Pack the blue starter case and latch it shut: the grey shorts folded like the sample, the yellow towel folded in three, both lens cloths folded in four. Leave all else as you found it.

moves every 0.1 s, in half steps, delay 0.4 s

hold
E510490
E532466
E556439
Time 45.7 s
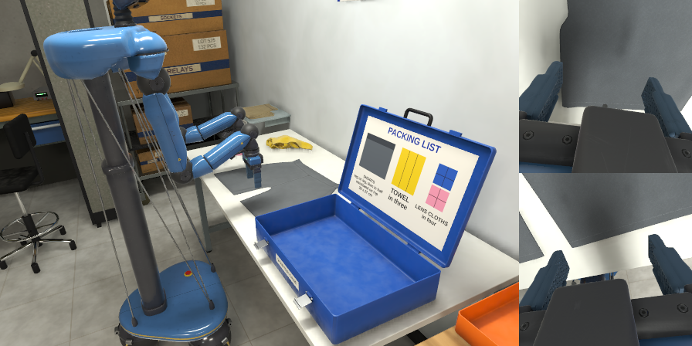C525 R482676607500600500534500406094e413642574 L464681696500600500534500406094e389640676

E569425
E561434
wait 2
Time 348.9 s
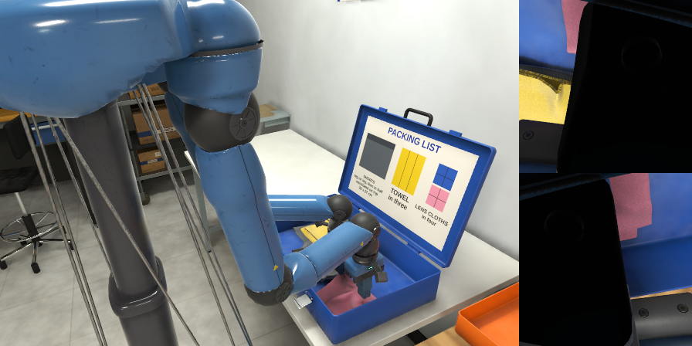C525 R561688444506600502592494539002e495623393 L550688469506600503408507460002e467621480

R516516508499500502500 L517516506499500502500
R517516506499500502500 L516518508
R517518506499500502500 L516518508499500502500
R517518506499500502500 L517518506499500502500
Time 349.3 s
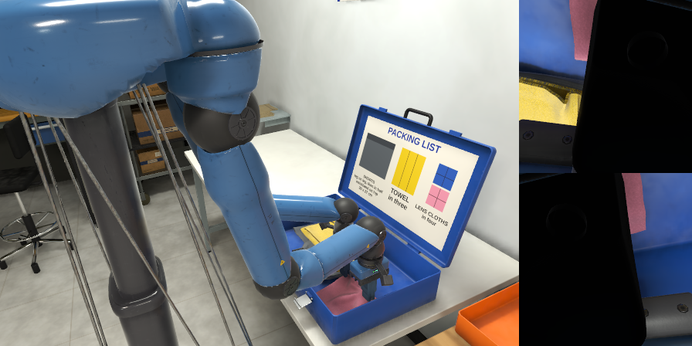C525 R565693446504600502592496539002e500621396 L554692471504600502408505460002e474619480

R515516505 L515516505499500502500
R511512506499500502500 L511512506
R507508505 L508508503
R506504502 L504504501
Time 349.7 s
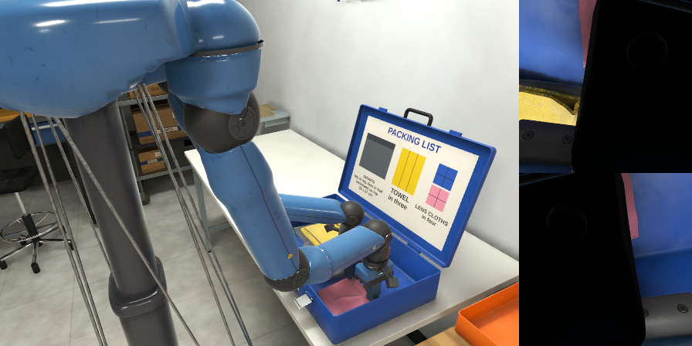C525 R569697447502600501592497539002e505619400 L558697473503600501408503460002e480617480

L502502501499500502500
hold
hold
hold
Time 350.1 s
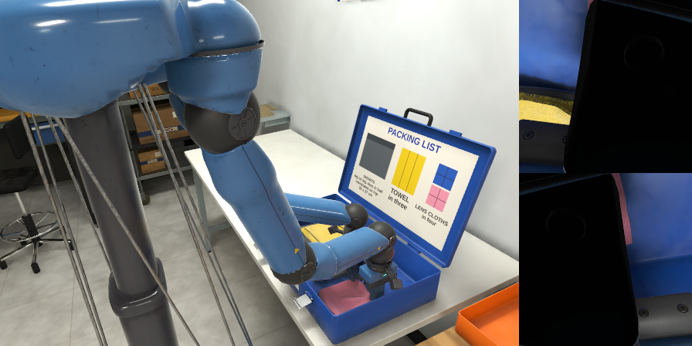C525 R571699448502600501592498539002e508618402 L560699473502600501408502460002e483616480

R502502501 L500500500
R503504503 L502504501
R505506504 L505508504
R507510505499500502500 L509510505
R511514504 L511512504
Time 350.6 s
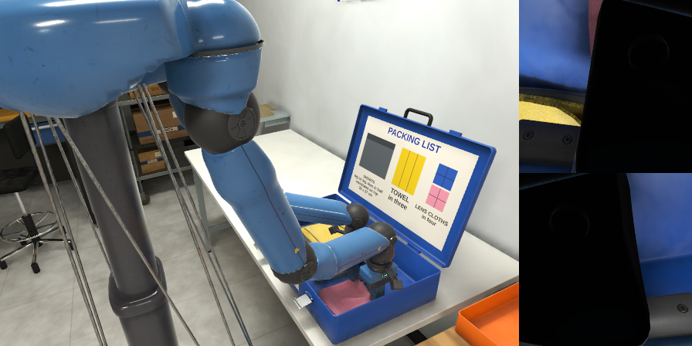C525 R571699448502600501592498539002e508618402 L560699474501600501408502460002e484615480

R513514505 L513514505499500502500
R511514506 L511512506
R507512505499500502500 L507510505
R505506504 L504508501
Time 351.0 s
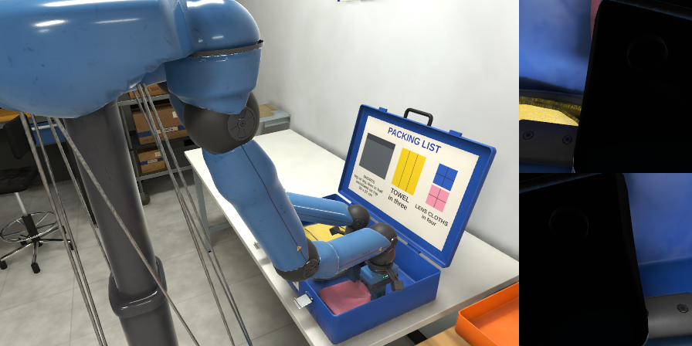C525 R572701449501600500592499539002e511617404 L561701474501600501408501460002e487614480

R504504501 L504506501498500499500
hold
hold
hold
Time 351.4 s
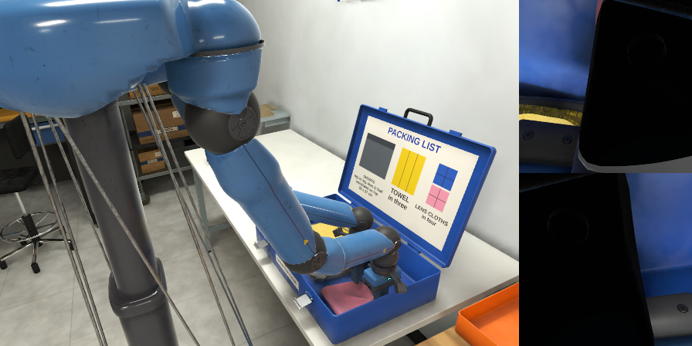C525 R575704450500600500592500539002e515614407 L564704475500600500408500460002e491611481

hold
hold
R500500500500500500513 L498504499500500500513
hold
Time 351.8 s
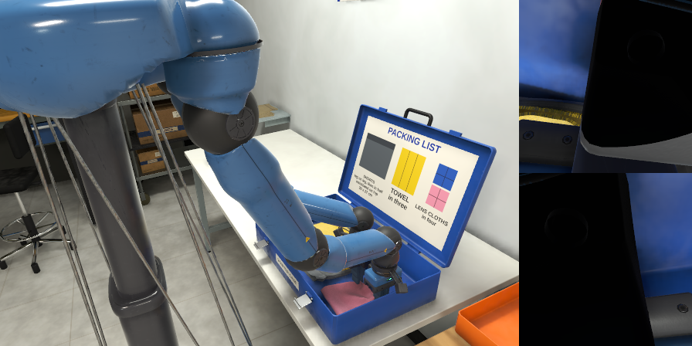C525 R575704450500600500592500539002e515614407 L564704475501600500408500460002e492611481

hold
R502500501
hold
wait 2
R499498502
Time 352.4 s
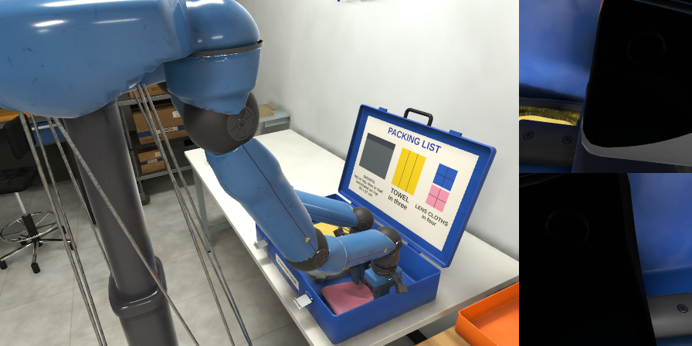C525 R575704450500600500592500539012e515614407 L564704475501600500408500460014e492611481

R501498503500500500504 L500500500502500501505
R504494501 L502498501
R504486501501498498509 L504494501500500500509
R504474501 L503480503501500498500
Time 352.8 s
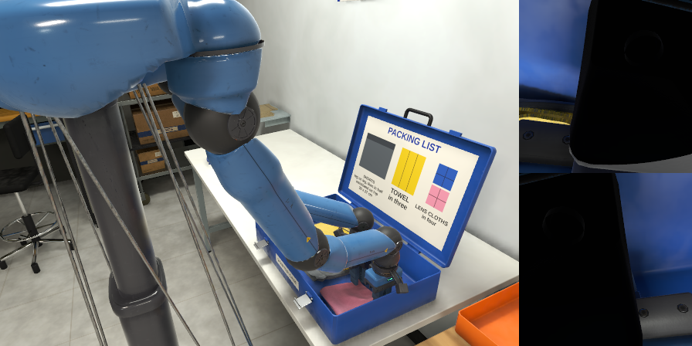C525 R575704450500600500592500539015e516614407 L564704475501600500408500460015e492611481

R502464501501500498504 L501464503501500498513
R502458501501500496500 L499454502501500496500
R500456500501500496500 L499452504501500496500
R500456500501500496500 L498456506501500496500
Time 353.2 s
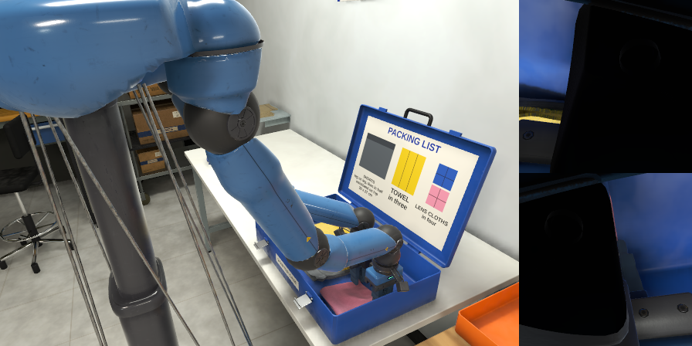C525 R576702451501600500592499540024e515615406 L565703476500600500408500460020e491611481

R500460500501500496500 L500460506503500497500
R500460500502500494500 L498460506504500495500
R498462499502500494500 L495460507502500494500
R498462499502500494500 L492462510501500496500
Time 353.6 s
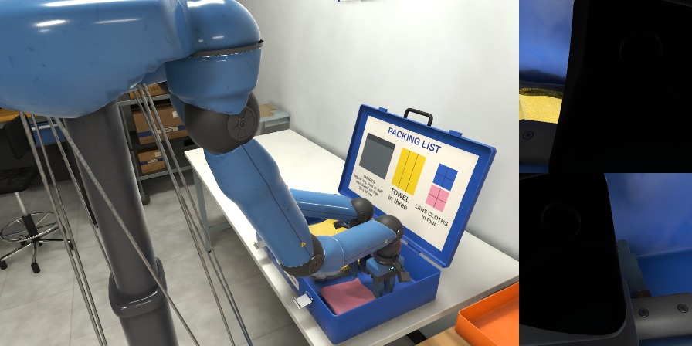C525 R576693451503600501592496540028e511617404 L565693476503600501408503460028e485615481

R498460499501500496500 L492462512501500496500
R496462499501500496500 L492462512502500494500
R496464499502500494503 L492464512502500494503
R494466498 L490466511503500497500
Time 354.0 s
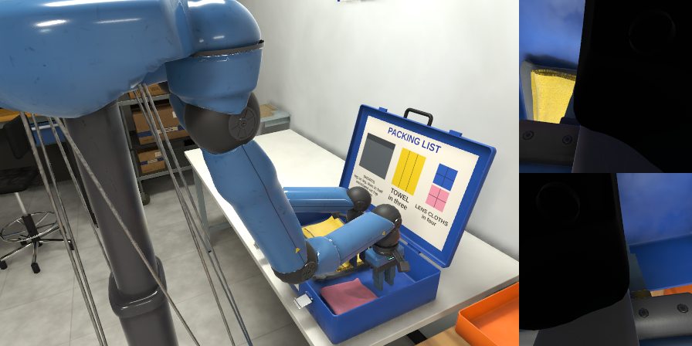C525 R576685451507600503591493540028e508618402 L564685478507600503408507460028e481616481

R494470498501500496500 L490472511503500497500
R498480499 L493480508
R498490499 L494488504
R500494500
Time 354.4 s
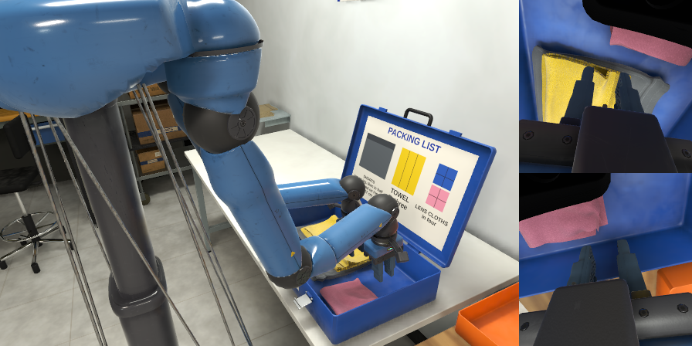C525 R575676451511599505591488540028e505620400 L562676481511599505409512461028e475619482

R500498500
hold
hold
L500498500
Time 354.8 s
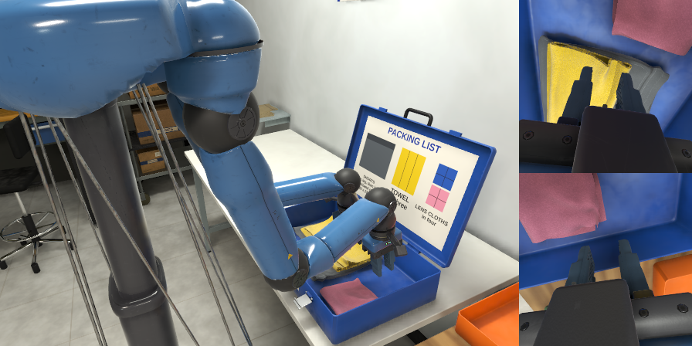C525 R575672450513599505591486540031e504620399 L560672482512599506409513461031e474619483

hold
hold
L500498500
hold
hold
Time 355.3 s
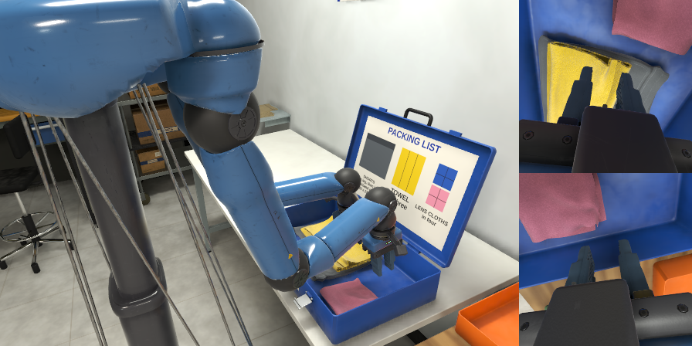C525 R575672450512599505591487540031e504620399 L561672482512599506409513461031e474619483

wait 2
B500502500
B500506500
B500509501
B500512501
B499515501
B499518502
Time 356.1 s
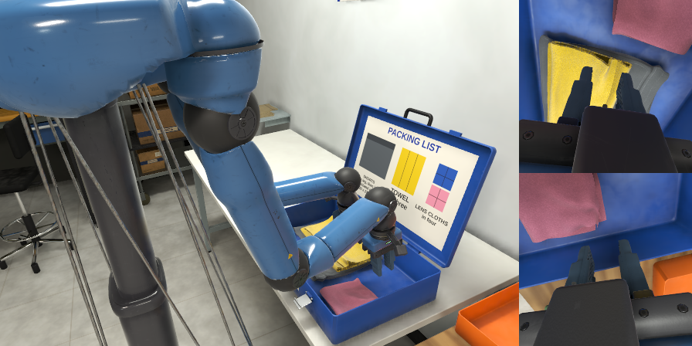C525 R575672451512599505591487540031e504620399 L561672482512599506409513461031e474619483

B500520502
B500523502
L500500500 B499526502
B499529502
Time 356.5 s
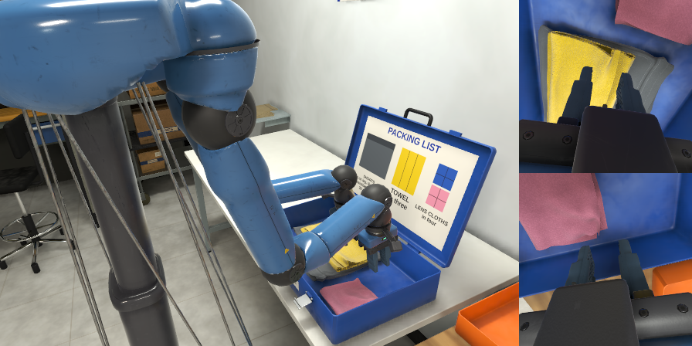C525 R572672457512599505591487540031e501620406 L558672488512599506409513460031e471619490

B499532503
B499534503
B499536503
B499539503
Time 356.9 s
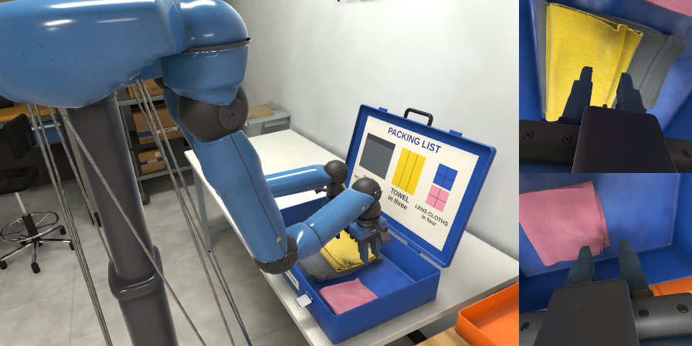C525 R568672467512599505590487541031e497620417 L554672499512599506409513460031e466619500

B499542504
B499544504
B499546504
B499548504
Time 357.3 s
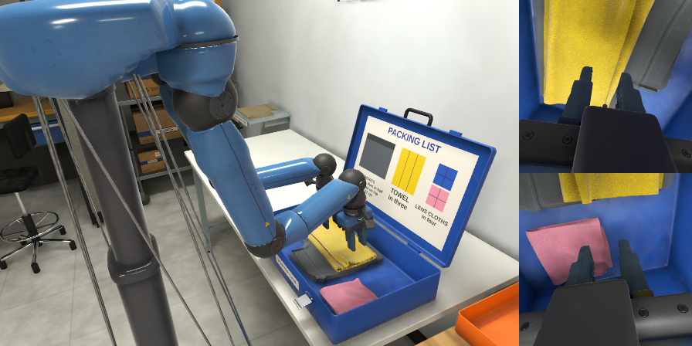C525 R562672483512599505590486541031e491620433 L547672514512599506410513459031e459619516

B499550504
B498552504
B498553504
B498555505
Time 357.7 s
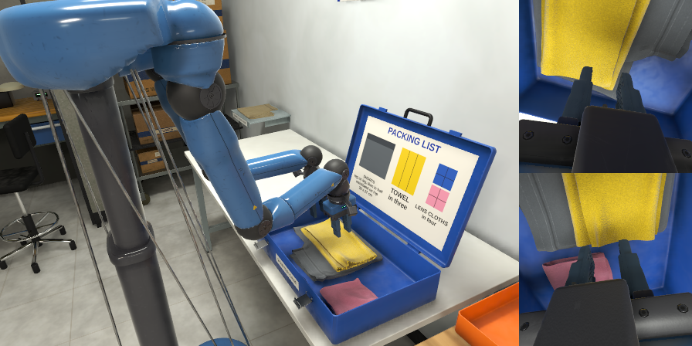C525 R555672500512599506590487542031e486620447 L540672532512599506410513458031e453619530

B499557505
B499558505
B498559505
B498561505
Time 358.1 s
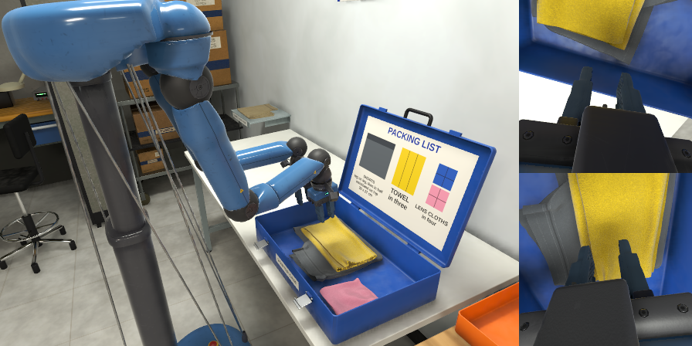C525 R544672526512599506589487544031e474620475 L528672557512599506411513457031e440619557

B498562505
B498562505
B498562505
B499564506
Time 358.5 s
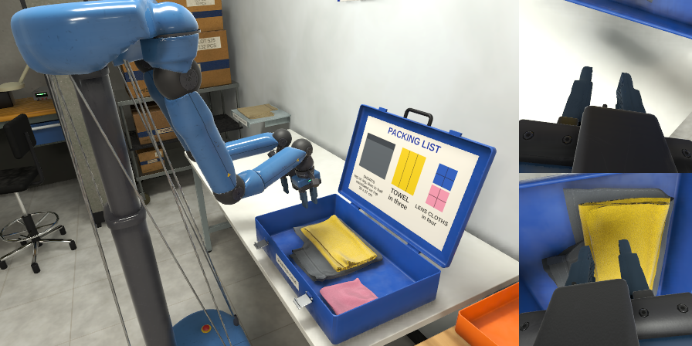C525 R533672552512599506588487545031e463620500 L517672583511599506411513455031e428619581

B498565506
B498565505
B498564505
B499564506
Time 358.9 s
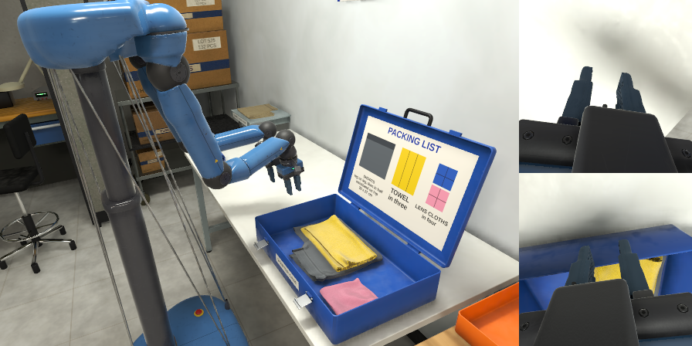C525 R520672579512599506588486546031e452620526 L503672609512599507412513454031e415619607

B498565506
B498565505
B498564505
B498563506
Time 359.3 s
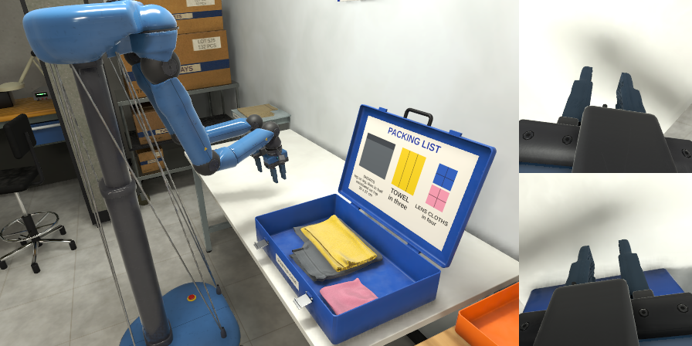C525 R506672607512599506587487548031e439620553 L489672637511599507413513452031e401619633

B498563506
B499562505
B499561505
R501500498 B498560505
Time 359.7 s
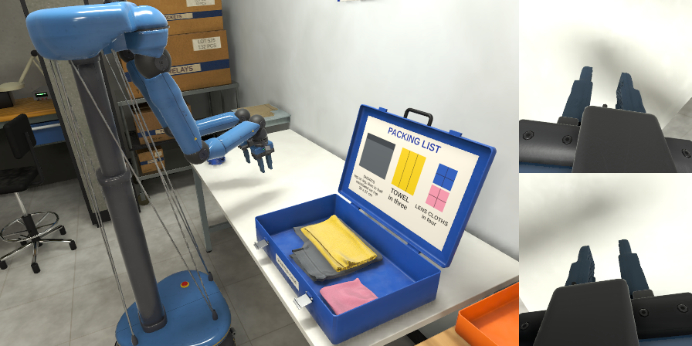C525 R493672635512599506586487549031e426620579 L475672665511599507414513451031e387619659

B498559505
B498558505
B499556505
B499554504
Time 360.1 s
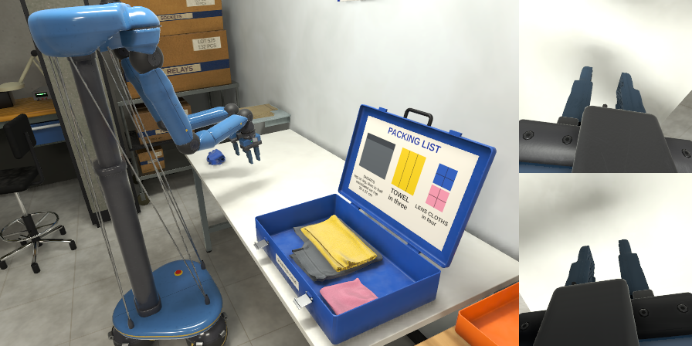C525 R479672661512599507585487551031e414620604 L461672691511599507415513449031e373619683

B499553504
B498552504
B498549504
B499547504
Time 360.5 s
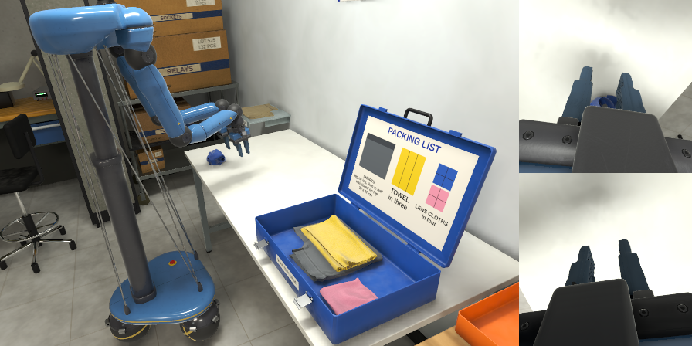C525 R466672685512599507584486552031e402620627 L447672715511599507415513448031e360619705

L499498497501500498500 B499545504
L501500498 B499543504
B499541504
B499538503
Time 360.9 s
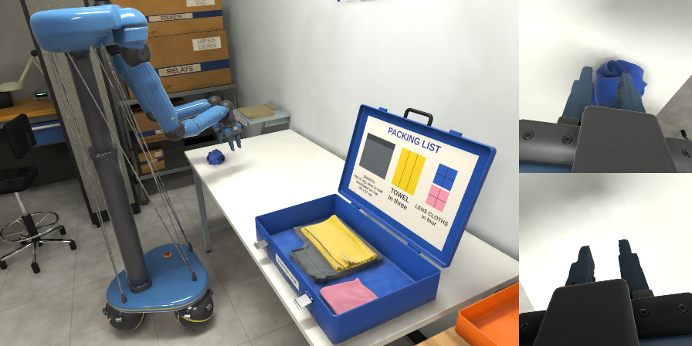C525 R455672704512599507584487553031e393620642 L437672733511599507416513447031e351619720

B499536503
B499533503
B499531503
B499528502
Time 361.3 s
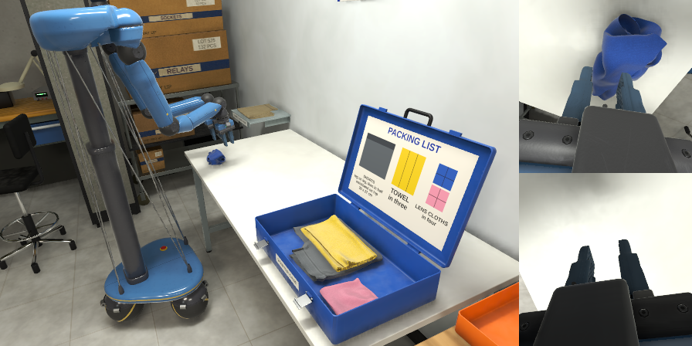C525 R445672722512599507583487554031e384620660 L426672751512599508417514446031e340619737

B499525502
B500522502
B500520502
B500517501
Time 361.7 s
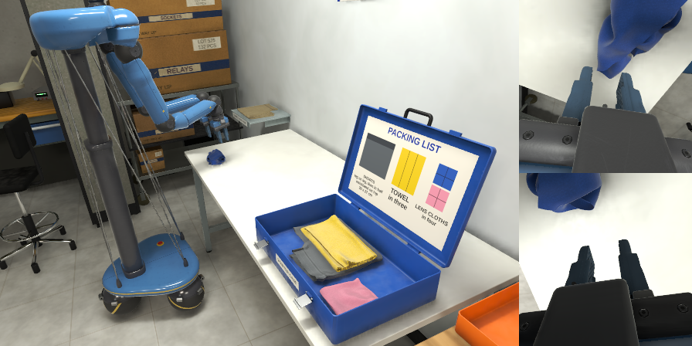C525 R437672736511599507583487555031e376620673 L417672765512599508417514446031e331619750

B499513501
B499510501
B500508501
B500505500
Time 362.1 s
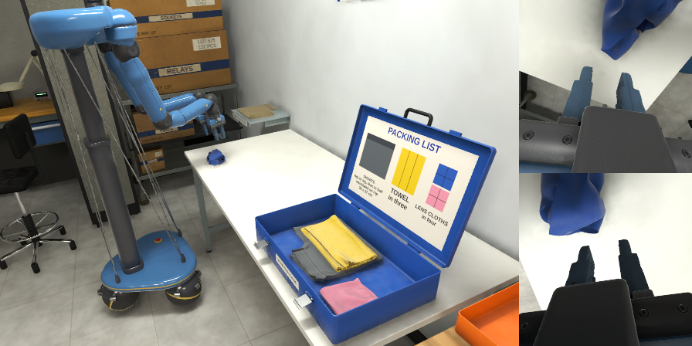C525 R431672745511599507582486555031e371620682 L411672774512599508418514445031e326619759

hold
hold
hold
R495500493501500498500 L497498501501502498500
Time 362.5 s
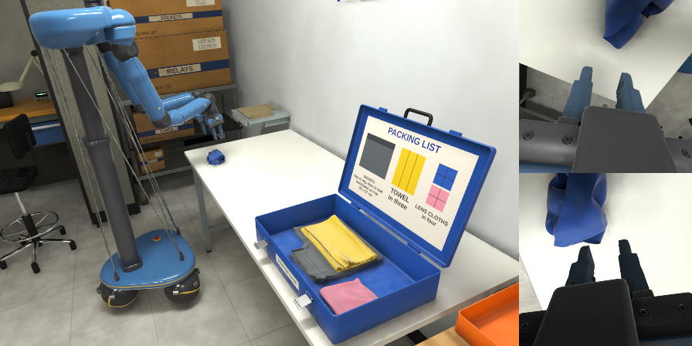C525 R428672750511599507582486556031e368620687 L408672779512599508418514445031e323619763

R489500487503502495497 L493498505
R482504476506502490500 L484496512503504495500
R474506464508502486500 L478496515505508491500
R469510454510504483500 L471494518506510490500
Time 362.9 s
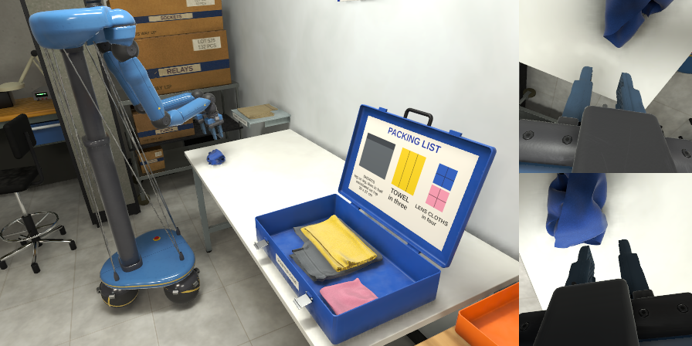C525 R428672750511599507582487555031e368620687 L408672779511599508418514445031e323619763

R466512450511504481500 L469494521504512489503
R469514454513504482500 L468494523504512489500
R472518461513504482500 L468494523507510488500
R473520466511504481500 L468494523507510488500
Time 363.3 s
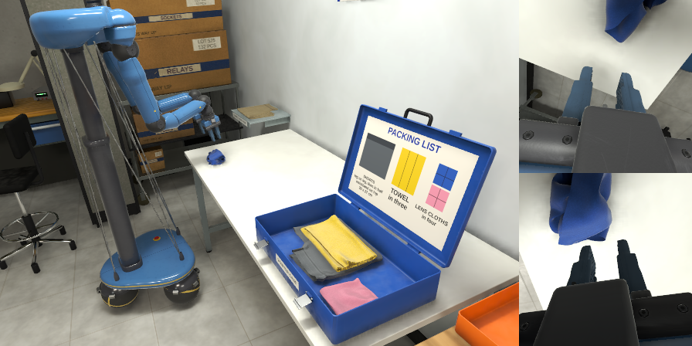C525 R425673745518598511582479554028e360622679 L406672781516598510416518449031e317621763

R475520472512504479497 L468494523507512488504
R480520479512504479500 L467494525506512490500
R481522484512504479500 L465494524504512489500
R483524490513502478500 L465494524505510487500
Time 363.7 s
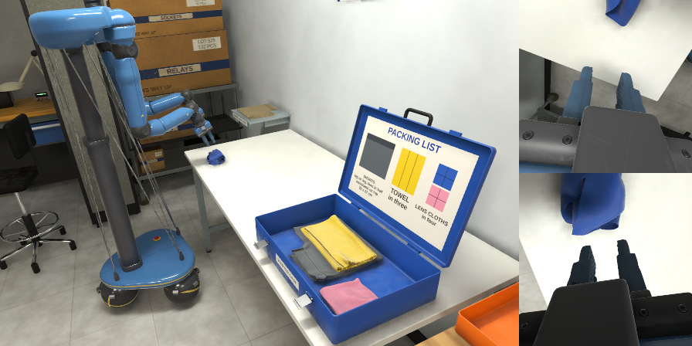C525 R417676734534592520579461547028e343623660 L398670786527596512414529458034e303623762

R485524494514500476500 L465492524505510487503
R487526495514500476500 L465492524505510487500
R489530496514500476496 L464494526504510486500
R490532497512500475500 L463494525504510486500
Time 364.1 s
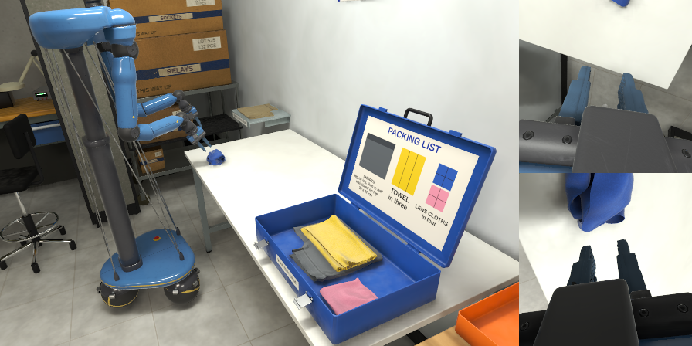C525 R412681729549583527572444541026e336621648 L390668791536592513414539467035e292624759

R490534497512500475500 L463492525505510487500
R494532499513500478500 L465492524504510489500
R496528500511500481500 L472494521503508490503
R499520502507500488500 L480496514502506492500
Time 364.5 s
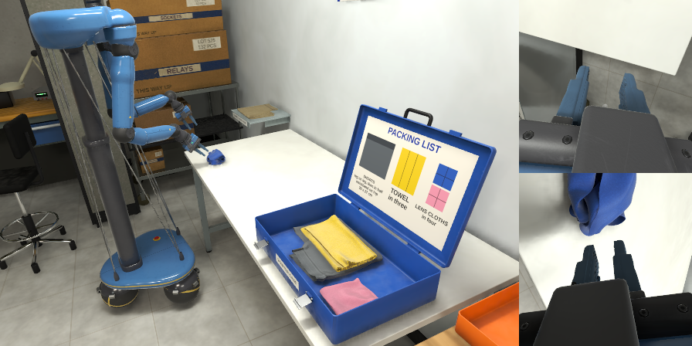C525 R410687728563569535560428534021e336619642 L382667797547587513416549475038e282623753

R502512501506500494500 L488498509
L495498504501502498500
R500500500501500498500
hold
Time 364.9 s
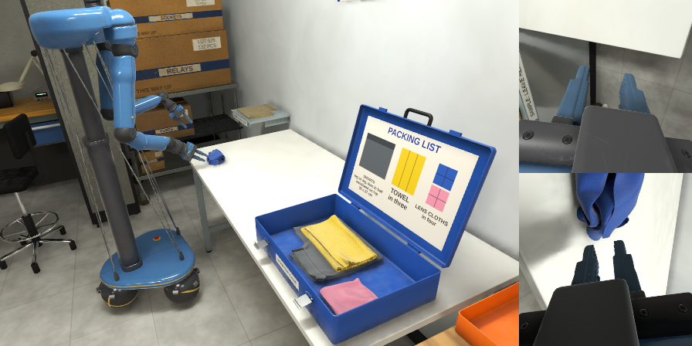C525 R408694728572556540549417528021e339619641 L376665801554583512419556482038e278622748

L500500500
hold
hold
hold
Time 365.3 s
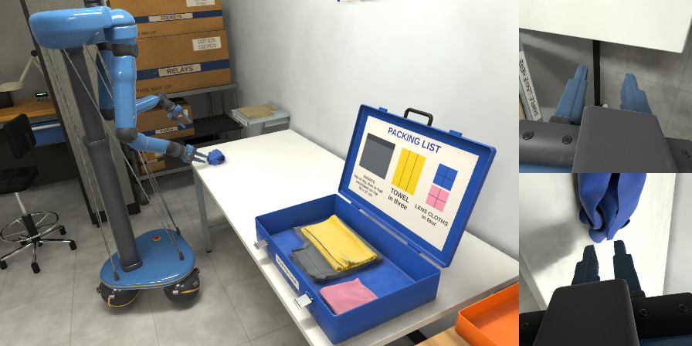C525 R408695728574553542546415526021e339620642 L374665802556582512420558484041e278621747

hold
L499502502
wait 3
R502498501
R504498500500500500503
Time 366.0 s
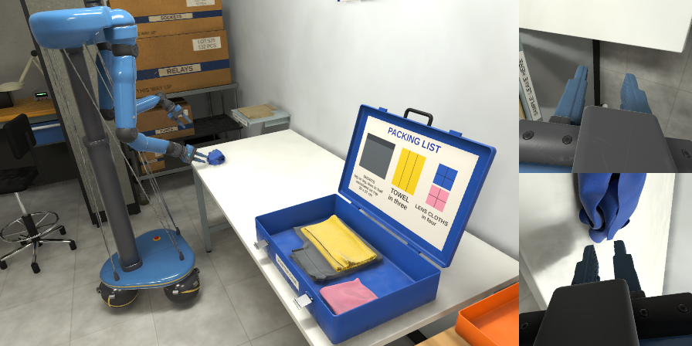C525 R409695728574553542546415526021e339620642 L374665803556582512420557484041e278621747

R509496501
R512494503500500500505
R515494502
R517496503
R518498506
R517502507
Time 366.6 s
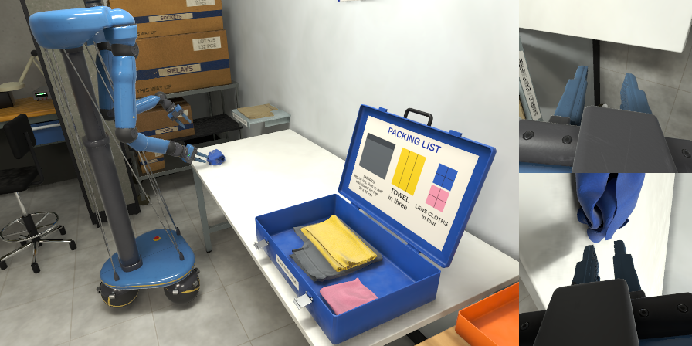C525 R410695728574553542546415526022e339620643 L374665803556582512420557484041e278621747

R515504506
R515506506
R514510508
R514512508
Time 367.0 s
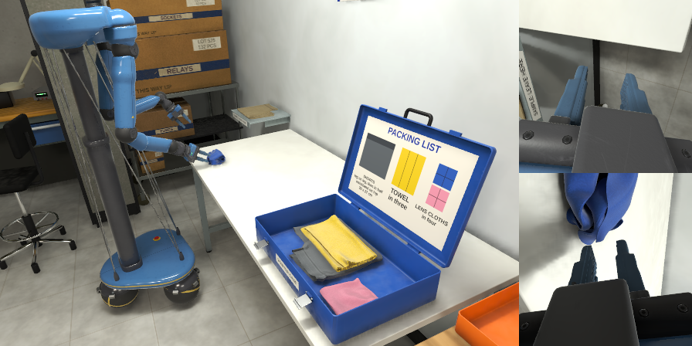C525 R414694729574553542546415526026e338621646 L374665803556582512420557484041e278621747

R512512507
R509512508
R506510506
R503506502
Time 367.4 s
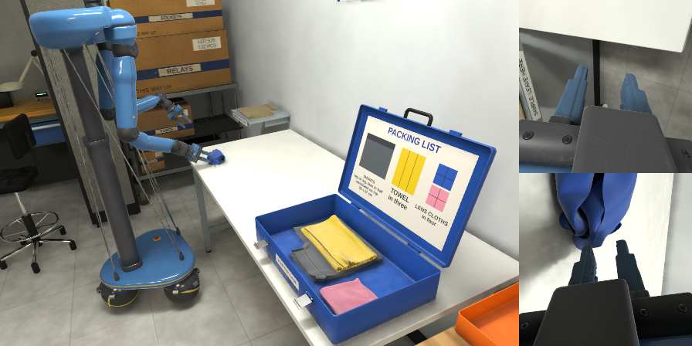C525 R417696731574553542546415526026e339622650 L374665803556582512420557484041e278621747

R502502501
hold
hold
R498500499
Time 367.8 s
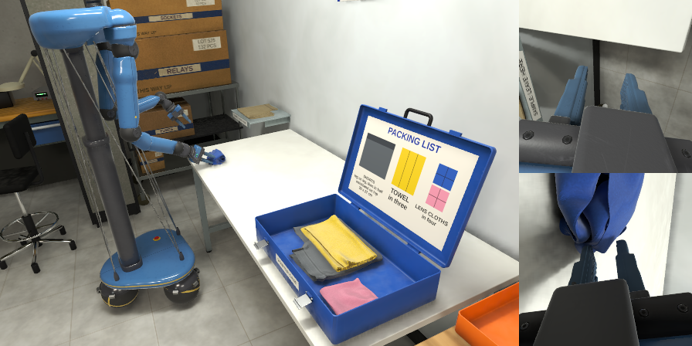C525 R419699733574553542546415526026e340622652 L374665803556582512420557484041e278621747

R497498498
R492498498
R489496496
R490496494
R490496494
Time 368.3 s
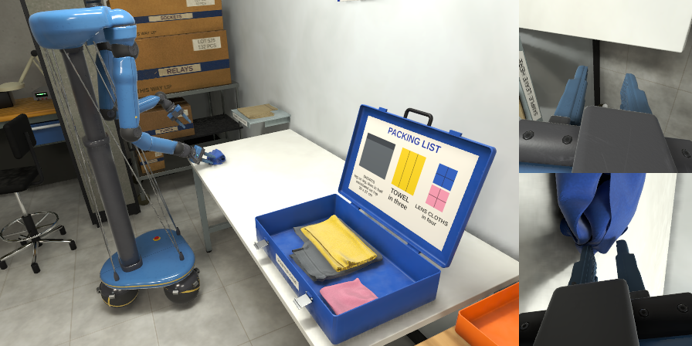C525 R419699732574553542546415526026e340622652 L374665803556582512420557484041e278621747

R493498496
R497498498
R498498499
hold
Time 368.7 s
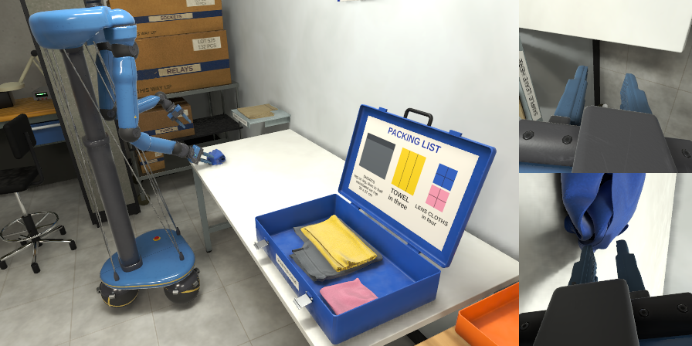C525 R417698731574553542546415526026e340622650 L374665803556582512420557484041e278621747

hold
R500502500
R500504500
R502506501499502502500
R502508501
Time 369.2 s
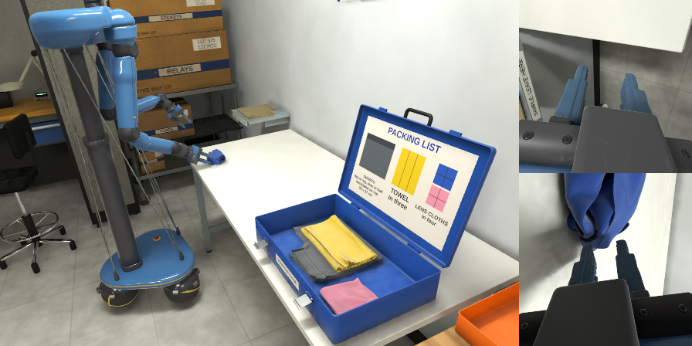C525 R416698731574553542546415526026e339621649 L374665803556582512420557484041e278621747

R503506502
R505504503
R509500505
R510500506
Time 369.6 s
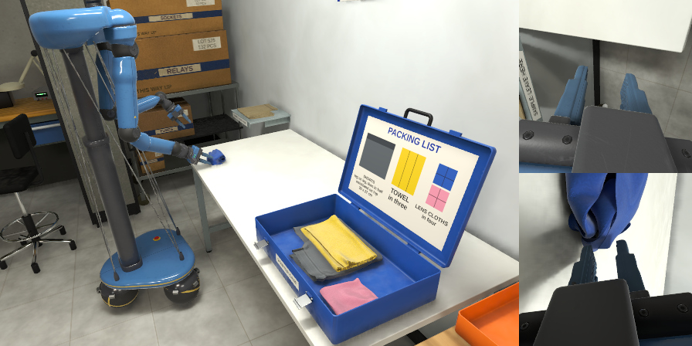C525 R416699731574553541547415526026e340622650 L374665803556582512420557484041e278621747

R510500506
R509498505
R507496504
R505492503
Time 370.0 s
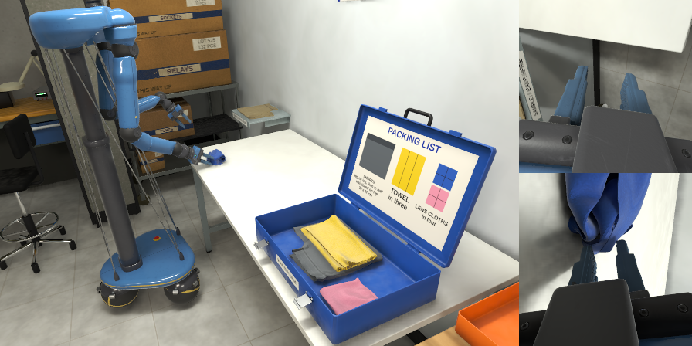C525 R418699732574554541547416526026e341622652 L374665803556582512420557484041e278621747

R503492502
hold
hold
R500498500
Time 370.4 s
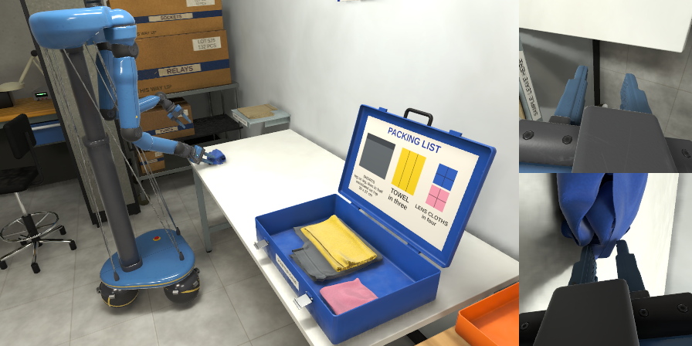C525 R419699733574554541547416526026e341622653 L374665803556582512420557484041e278621747

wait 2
R498502499500500500494
R498504499500500500488
R498504499
R498502499500500500483
